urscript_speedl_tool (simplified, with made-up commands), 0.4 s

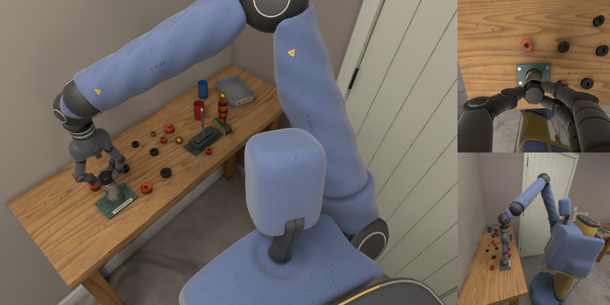R -357 738 554, 0 100 0, 74 0 67, 27, tips 0 -27 176, 15 22 178, -15 23 177. Base. Camera 881, 1 75 66, 100 -2 0

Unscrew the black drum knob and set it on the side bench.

speedl(in_tool([0.002, -0.001, -0.002, -0.01, 0.00, -1.85]), a=5)
rq_move(235)
set_thumb([0.000, 0.000, 0.000])
set_index([0.000, 0.000, 0.000])
set_middle([0.000, 0.000, 0.000])
set_base([0.000, 0.000, 0.000])
